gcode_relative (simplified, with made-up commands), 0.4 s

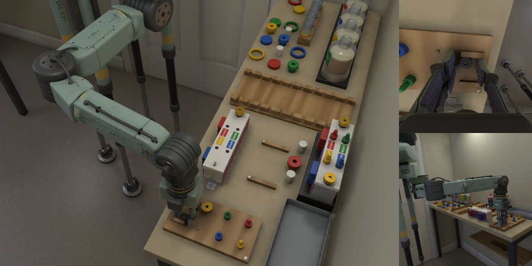R 704 -267 35, 0 0 -100, -86 -50 0, 33. Base. Camera 1058 -512 889, -48 40 -78, 65 76 -1

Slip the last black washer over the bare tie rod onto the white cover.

G91 G1 X-0.1 Y-0.8 Z-1.1 A-0.4 B0.3 C0.1 S0.1
